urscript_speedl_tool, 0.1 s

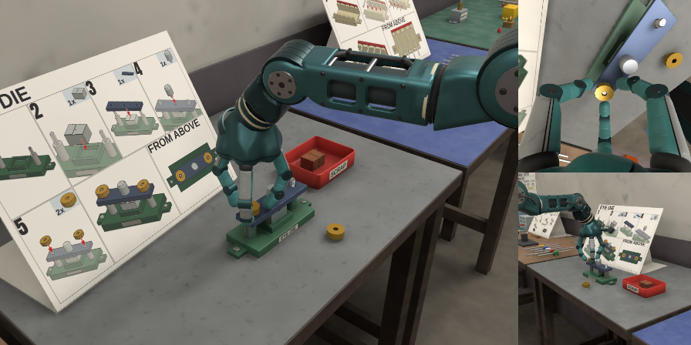R -13 473 686, 0 100 0, 80 0 -59, 42, tips 0 -29 153, 25 15 152, -25 14 152. Base. Camera 549, 0 52 86, 100 0 0

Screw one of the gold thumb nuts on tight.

speedl(in_tool([0.000, 0.000, 0.000, 0.00, 0.00, 0.00]), a=5)
rq_move(183)
set_thumb([0.000, 0.000, 0.000])
set_index([0.000, 0.000, 0.000])
set_middle([0.000, 0.000, 0.000])
set_base([0.000, 0.000, 0.00])
